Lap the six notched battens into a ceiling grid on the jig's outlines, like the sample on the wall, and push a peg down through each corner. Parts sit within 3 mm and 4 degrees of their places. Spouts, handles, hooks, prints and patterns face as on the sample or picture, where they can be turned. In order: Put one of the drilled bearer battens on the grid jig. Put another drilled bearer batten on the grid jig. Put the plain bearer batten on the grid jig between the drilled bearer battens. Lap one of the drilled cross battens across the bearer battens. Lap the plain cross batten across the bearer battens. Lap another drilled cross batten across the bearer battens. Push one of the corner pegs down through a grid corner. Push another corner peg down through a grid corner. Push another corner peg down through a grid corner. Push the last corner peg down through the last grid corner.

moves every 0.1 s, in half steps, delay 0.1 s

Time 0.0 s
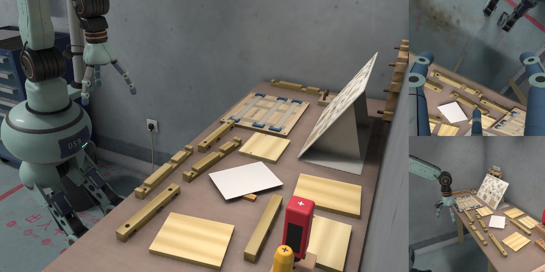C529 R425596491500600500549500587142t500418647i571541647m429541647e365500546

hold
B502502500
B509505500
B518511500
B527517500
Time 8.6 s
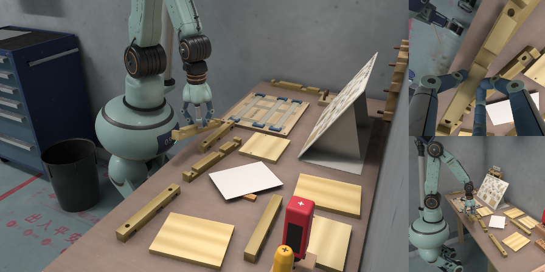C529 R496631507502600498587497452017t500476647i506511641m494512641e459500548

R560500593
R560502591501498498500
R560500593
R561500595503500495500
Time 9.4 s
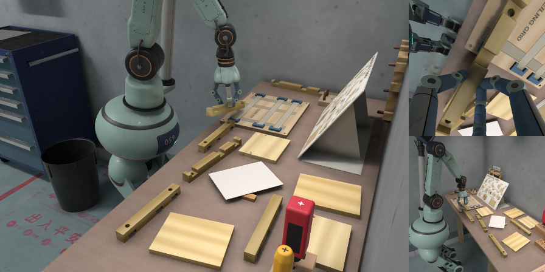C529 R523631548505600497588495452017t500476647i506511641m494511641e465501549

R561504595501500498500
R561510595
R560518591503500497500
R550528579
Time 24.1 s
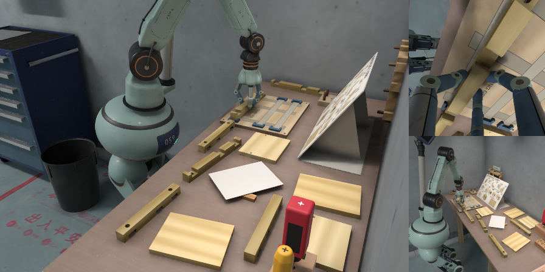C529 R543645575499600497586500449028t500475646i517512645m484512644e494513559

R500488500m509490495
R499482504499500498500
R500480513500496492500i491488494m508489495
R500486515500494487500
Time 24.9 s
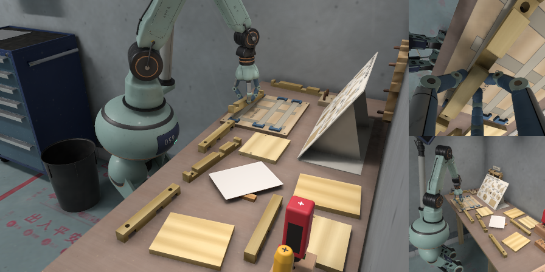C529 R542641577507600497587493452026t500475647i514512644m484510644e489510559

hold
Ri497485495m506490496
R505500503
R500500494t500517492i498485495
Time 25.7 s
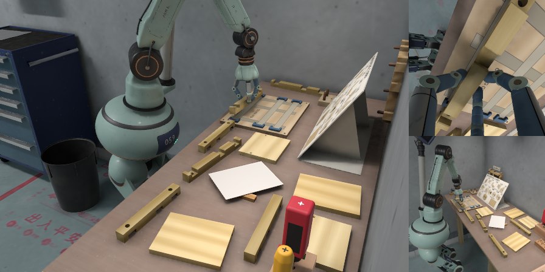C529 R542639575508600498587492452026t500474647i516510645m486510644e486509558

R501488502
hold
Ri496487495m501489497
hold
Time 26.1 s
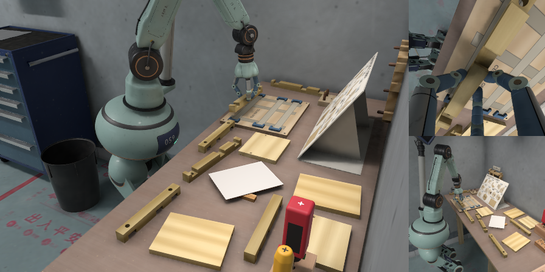C529 R541638575508600498587492452026t500474647i516510645m485510645e485508558

hold
R506506505504498499500
R511514509508496498500
R509514510508498498500
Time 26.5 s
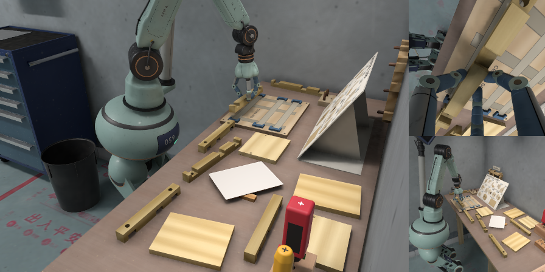C529 R542639576508600500588493452026t500474647i516510645m485510645e487509558

R507510508506498498500
R504506505
hold
hold
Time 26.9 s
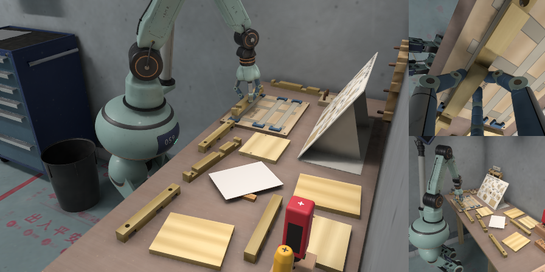C529 R544641578509600503588493454026t500474647i516510645m485510645e488510558

hold
R500506500
R498512501
R498514501
R496510501
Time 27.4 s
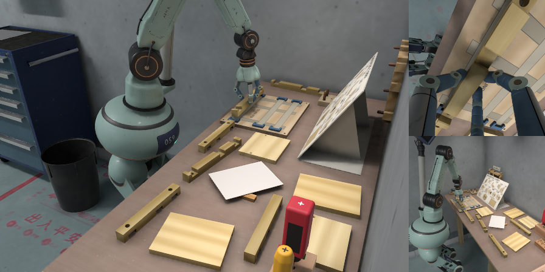C529 R543642578509600503588493454026t500474647i516510645m485510645e490510558

R494508502
R495510504501498502500
R500510500505498509500
R503510497508500514500t500519491m500489497
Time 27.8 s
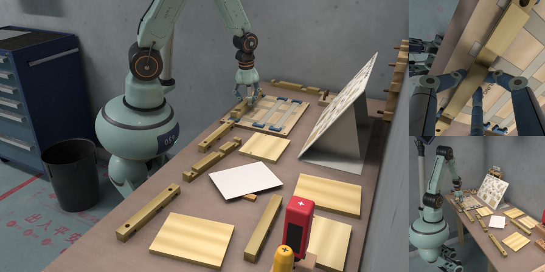C529 R543645578508600504589495454026t500474647i516511645m485510645e492512559

R503510497508500514500
R504506499505500511500
R502502499504500505500
hold
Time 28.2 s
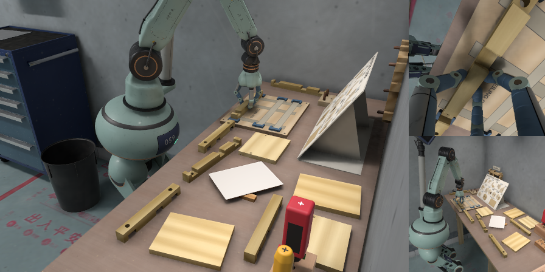C529 R543646578498600509589505454026t500474646i516511645m485510644e496514558

hold
Rt500515494i495493497m502495498
R502498499501500502500t500505498i499497499m500497499
Rt500499500i501500500m499500500
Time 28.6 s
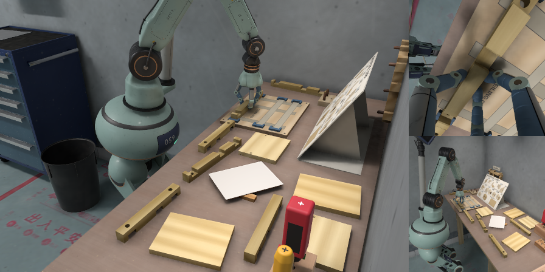C529 R543646578498600509589506454027t500474646i516512645m485511644e496514558

R500494500t500497500i503501500m497501500
R500478500t500497500i504501500m497501500
R498460494m497501500
R490452472
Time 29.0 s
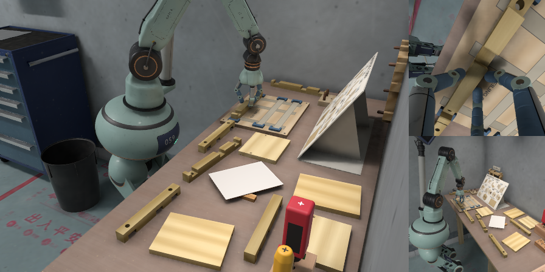C529 R543641577498600510589506454034t500470647i520513645m482512644e492512557

R478452446500504500500t500501500i504502501m495502501
R469464422498506501500i504502501m495502502
R464476404496506499500i504501501m495502502
R459488397496506499500
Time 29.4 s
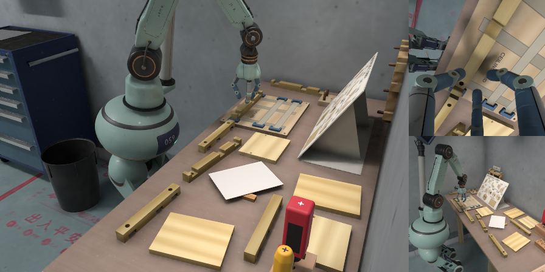C529 R537633561499600509587505451039t500471647i523514646m477514646e480506551

R458496398496506501500m498501500
R458500398496506501500
R459500395496506501500m499500500
R461500397494506502500
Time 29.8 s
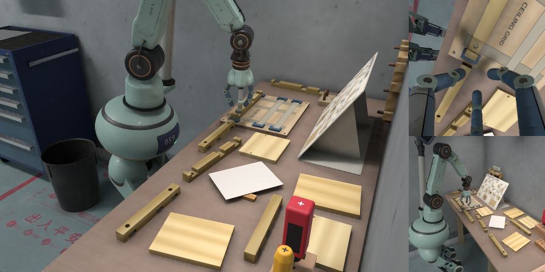C529 R528632538499600507585504447041t500471647i524514646m476514646e473504546

R459502397494506500500
R459502395494506500500
R459502397496506501500
R461502397496506501500
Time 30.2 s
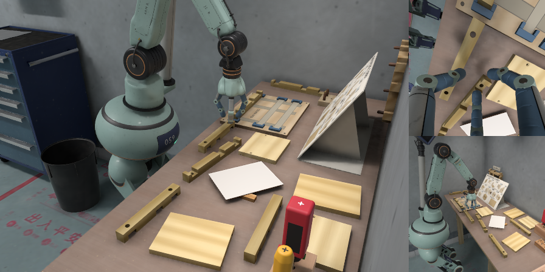C529 R519632516500600505582503443041t500471647i524514646m475514646e471504542

R459502395494506502500
R459504395494506502500
R459508397494506502500
R465514408496506501500
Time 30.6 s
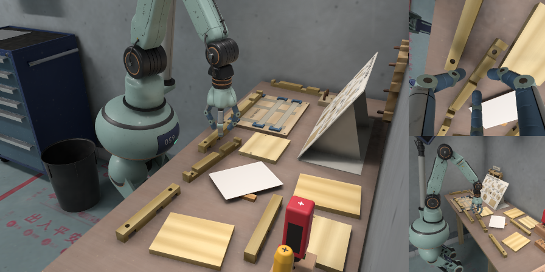C529 R510633493500600502579501439041t500471647i524514646m475514646e472506535

R471518423496504501500
R480522447496502501500
R489522470496502501500
hold
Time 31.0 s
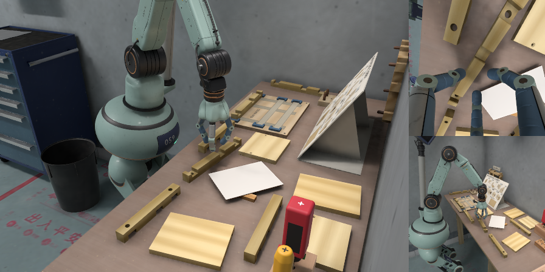C529 R505637481500600501578501437041t500471647i524514646m475514646e474509527

R499504498
hold
R500500500
R500504500t500494500i506504500m495503500
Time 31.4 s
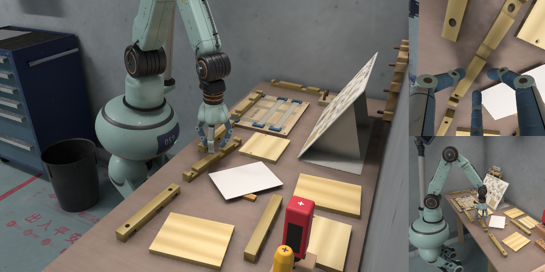C529 R505638480499600500578501437041t500471647i524514646m475514646e475509527

R500520500
R500540500
R500546500499500498500i502501500
R500540500m499501500
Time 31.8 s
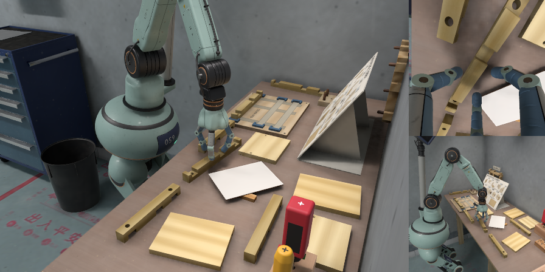C529 R505645480500600500578500437053t500465647i530518646m470517646e478512522

R500526500
R500516500
R500508500
hold
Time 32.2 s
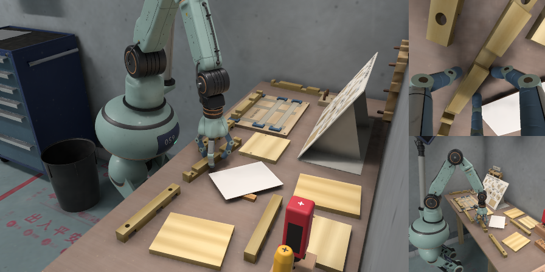C529 R505649480500600500578500437054t500465647i530518646m470518646e480514520

hold
Rt500506500i495497500m505497500
Rt500512500i490494500m510494500
Rt500512500i490494500m510494500
Rt500512500i490494500m510494500
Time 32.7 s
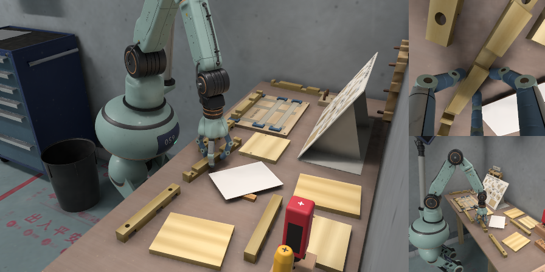C529 R505649480500600500578500437037t500474647i523513647m477514647e480514520

Rt500502499i497498499m503498499
Rt500507496i491494495m509494495
Rt500513493i485490491m515490491
Rt500514493i485490491m515490491
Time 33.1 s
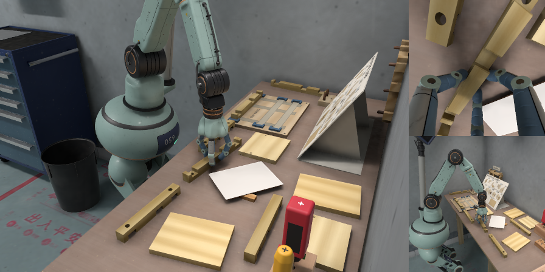C529 R505649480500600500578500437030t500475647i518512645m481513645e480514520

R500496500t500516493i487490493m514489492
R500480500i490490495m511490495
R501462502t500515494m510490495
R512444511i491490495m509489495
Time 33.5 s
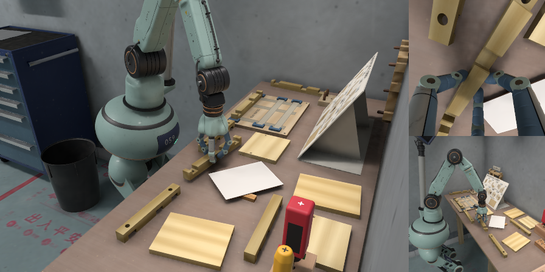C529 R505645480500600500578500437027t500476646i516512644m485512644e478512523

R526434526500498500500
R545440547500496500500
R561458566499496498500
R571474573501496498500i492489495m509488495
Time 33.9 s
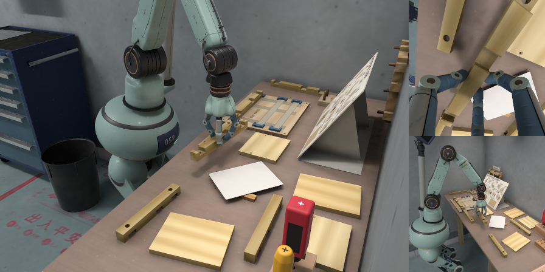C529 R514633490501600499579499439027t500475646i516512644m484512645e474506534

R572488575501496498500
R574494576501494498500
R575498578499494498500
R572502577499494496500i492489495m508488494
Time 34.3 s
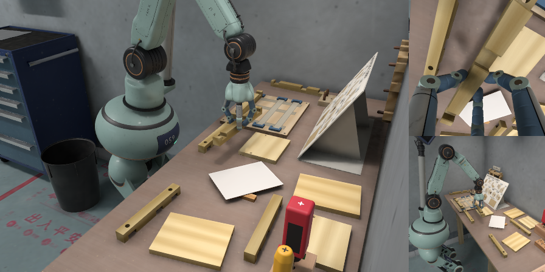C529 R530631507502600498581498442027t500475647i516511645m484511645e477506539

R575502578
R574500576501496498500
R575500578501494498500
R575500578501494496500
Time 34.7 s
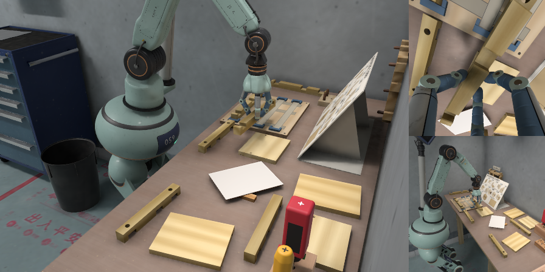C529 R547631524503600498584496445026t500475647i516511645m484511645e484509542

R575502578501494496500t500517493i493488495m507487494
R574502576
R574504576501496498500
R572508577501494496500
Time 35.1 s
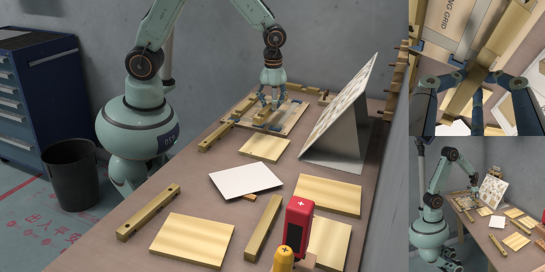C529 R564631541505600498585494448027t500475647i516511645m484511645e494513547

R569512573501494496500
R561518566501496498500
R553524553501496498500i494488495m506487495
R535528534
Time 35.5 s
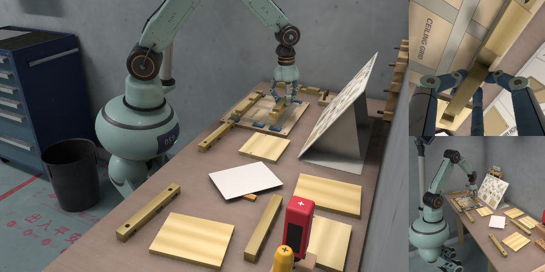C529 R577635555507600498587493451027t500474647i516511645m484511645e504520552

R515526516
R504514505
hold
Ri495488496m505487495
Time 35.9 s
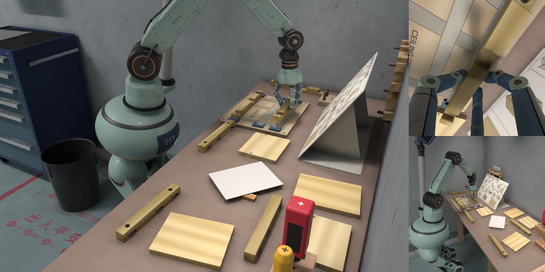C529 R580639558507600498587493451027t500474647i516511645m484511645e507523553

hold
R500500500
R500506500498500499500
R500512500497500497500
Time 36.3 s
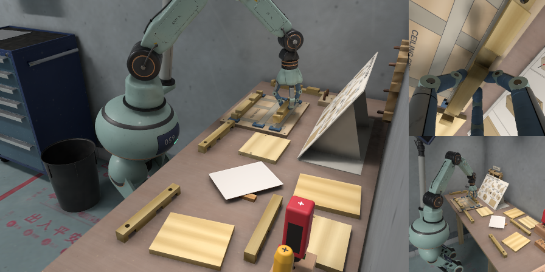C529 R580639558508600497587492452027t500474647i516510645m484510645e507523553

R500516500
R502516499499500498500
R500512500
R496510501
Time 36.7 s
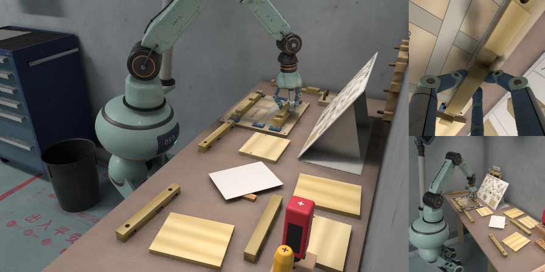C529 R580643558509600497587490452027t500474647i516510645m484510645e508524554

R494510502
R494510502501500502500
R500510500502500508500
R504510499506500515500t500518492i496488495m504487495
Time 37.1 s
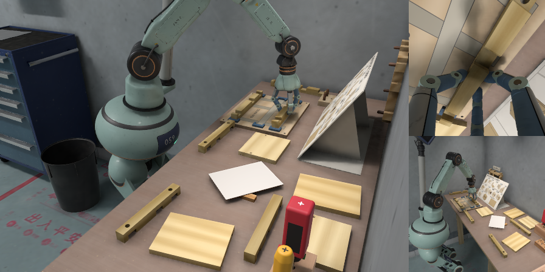C529 R579645558507600497587493451027t500474647i516510645m484511645e510525554

R506508498508500514500
R504506499507500510500t500517494i488492493m512492493
R502502499504500505500
hold
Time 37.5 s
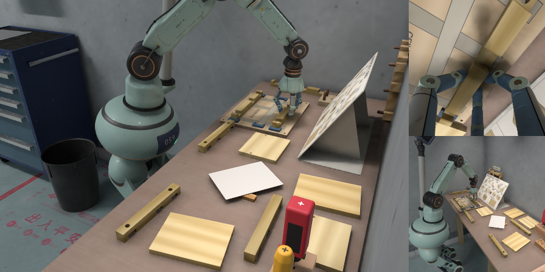C529 R580646558499600502587502451026t500475647i515512645m485512645e513529552

hold
R500500500503500503500t500515494
R500500500504500505500t500509496i495494497m505494497
R502498499503500503500t500498498i507500500m493500500
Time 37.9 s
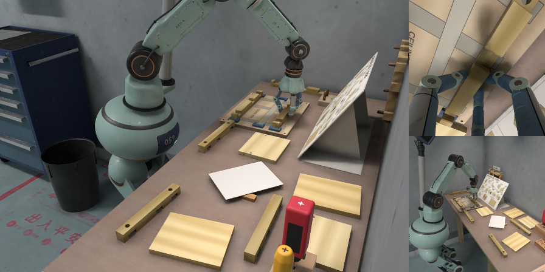C529 R579646558496600504587505451026t500475647i515512645m485512644e514530552

R500494500t500490500i515505502m485505502
R500478500t500490500i516506502m484506502
R501462504500498500500t500492501i512505502m488505502
R506450519500490500500t500497500i505502501m495502501
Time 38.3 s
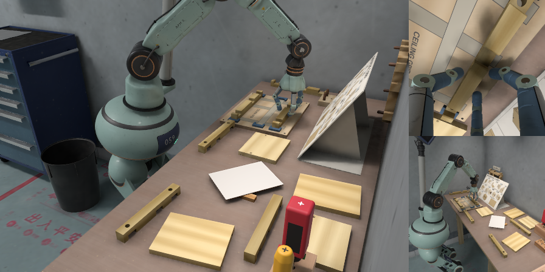C529 R580641558496600505588506452053t500465647i530517647m470517646e512528552

R513448538498480499500i501500500m499500500
R518462555497470497500t500501500
R521478565499466496500i499500500
R522488569499464496500
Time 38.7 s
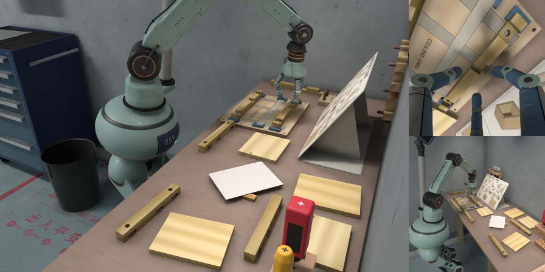C529 R583633569497600502596503471054t500465647i531517647m469517647e511526557

R522494569498464494500
R522498567498466494500
R522500569501466496500
R522502567501464496500
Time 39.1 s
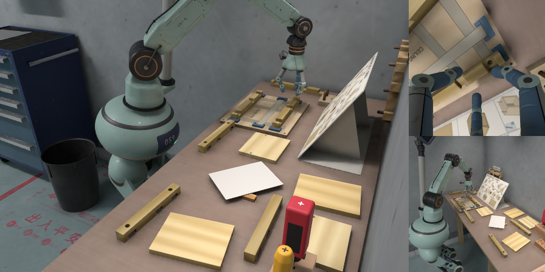C529 R588632584500600501600500497054t500465647i530518647m469517646e514529565

R522502567500464494500
R524500566500464494500
R524500568501464496500
R522500569503464495500
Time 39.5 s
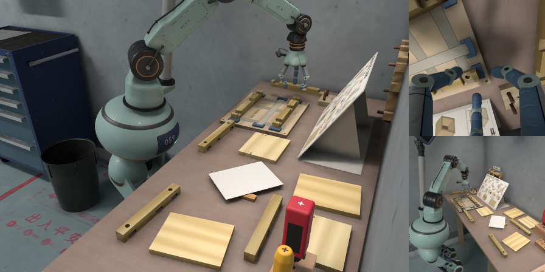C529 R593632599504600501597496525054t500465647i530518647m469517646e517534572

R522502567503466495500
R522500567503466495500
R522500569503464495500
R522502567503464495500
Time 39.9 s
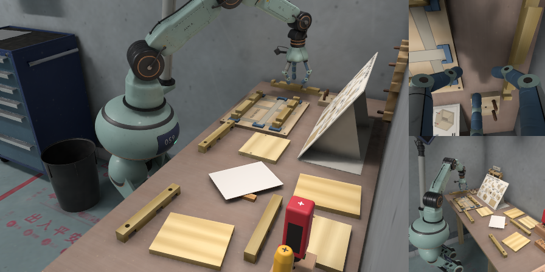C529 R598632614506600504586492550054t500465647i530518647m469517646e519540579

R522502567503464495500
R524504566503466495500
R524508566505466494500
R521514558505468496500
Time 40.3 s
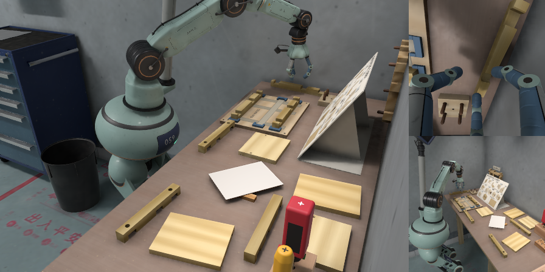C529 R603633629508599508569489571054t500465647i530518647m469517646e523550587

R516516547503474497500
R512520534501482498500
R506522519501490498500
R503514510
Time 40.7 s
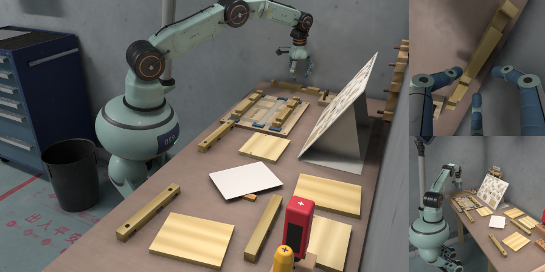C529 R606637637508599511558487580054t500465647i530518647m469517646e525558591

hold
hold
hold
R500518500
R498536501
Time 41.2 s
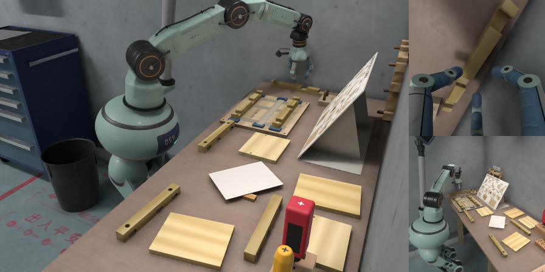C529 R606638637509599511558486580054t500465647i530518647m469517646e525559592

R498542501501500502500
R499540498
R499530498
R500518500
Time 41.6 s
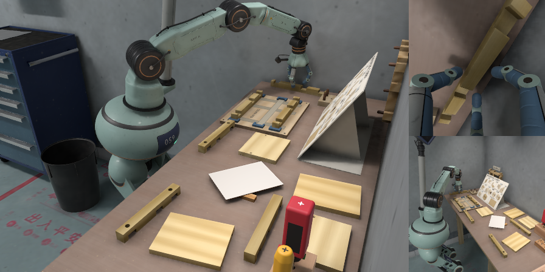C529 R606647637508599511558487580054t500465647i530518647m469517646e527563592

R500508500
hold
hold
Rt500506500i495497500m505497500
Rt500512500i489494500m510494500
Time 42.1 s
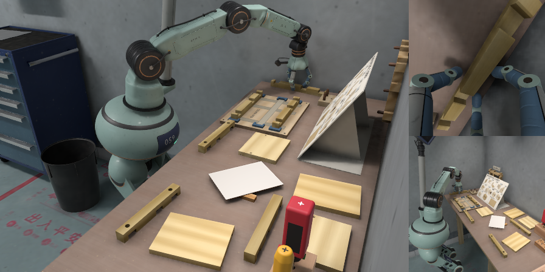C529 R606648637508599511558486580054t500465647i530518647m469517646e527563592

Rt500512500i489494500m510494500
Rt500512500i489493500m511494500
Rt500503498i497497498m503498498
Rt500508496i491493494m509494495
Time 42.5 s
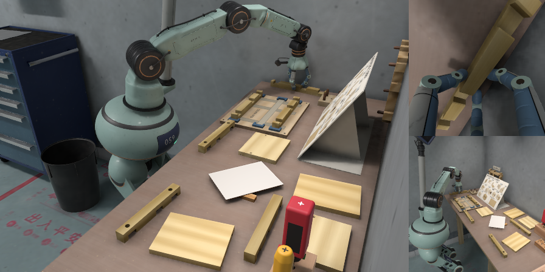C529 R606648637508599511558486580035t500476648i521514648m478514648e527563592

Rt500513493i484490490m515490491
Rt500515493i484489491m516490492
R500496500t500516493i486489493
R500480500i489489494m510491495
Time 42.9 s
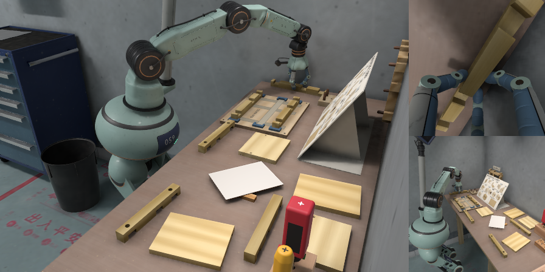C529 R606648637508599511558486580027t500476646i516512644m484512644e527563592

R499462498
R493442492500494500500
R488430481500486500500i491488494m508490495
R479442464500476500500
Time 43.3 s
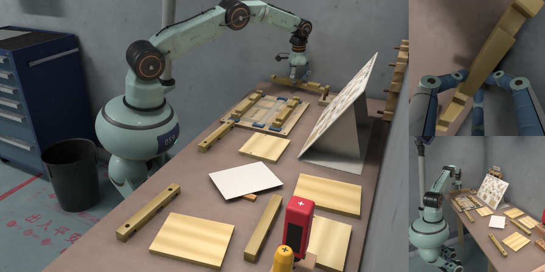C529 R605639636507599512555486582027t500476646i515512644m484512644e524555590

R471460452500468500500
R468476449498464501500
R468486449498464501500i491487494m507489495
R470494448498464501500
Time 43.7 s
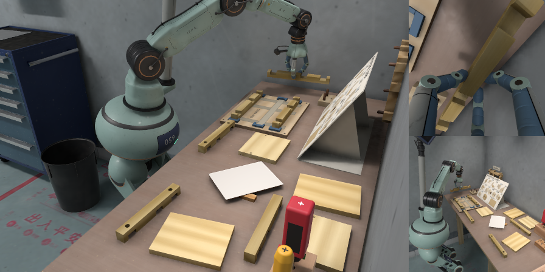C529 R599631626505599513533487593027t500475647i516512644m484512644e520542582

R468498449498464501500
R468498449498464501500i492487495m507489495
R468498449500466500500
R468498449500466500500
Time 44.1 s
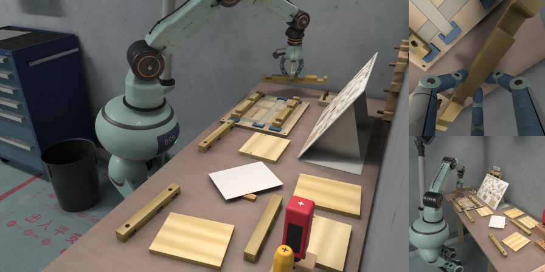C529 R592630614502599513507487599027t500475647i516511645m484511644e516534575

R468500449498464501500
R468500449498464501500
R468500449498464501500
R468498449498464501500t500517493i493487495m506489496
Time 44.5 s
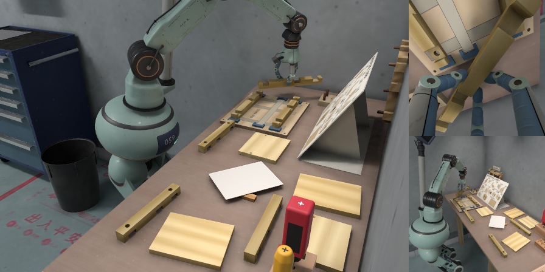C529 R584631603499599512480488597027t500475647i516511645m484511644e512528569

R468498449500464500500
R468498449500466500500
R470500448498466499500
R469500451498464499500
